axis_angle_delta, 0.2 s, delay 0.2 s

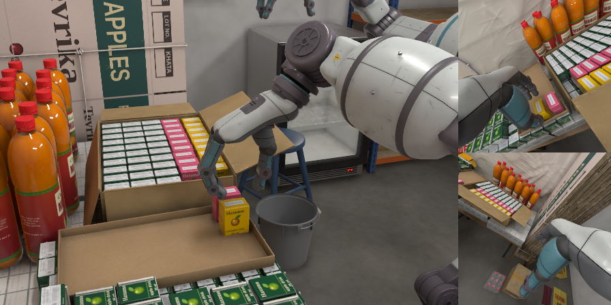R 451 -560 427, 0 0 -100, 100 0 0, 119, tips 21 -14 152, 30 130 154, 6 130 155. L 784 76 237, 3 0 -100, -100 -4 -3, 51, tips 21 -22 153, 34 -93 154, 9 -94 154. Base. Camera 992 775 622, -24 -88 -41, -96 26 0

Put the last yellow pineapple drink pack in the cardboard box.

right position: 0.0 0.0 0.0; thumb: 0.0 0.0 0.0
left position: 0.8 0.0 -2.1; rotation: 0.05 0.32 -0.95 0.2; gripper: 5.1; thumb: 0.0 0.0 0.0; index: 0.0 0.0 0.0; middle: 0.0 0.0 0.0
base: 0.0 0.0 0.0
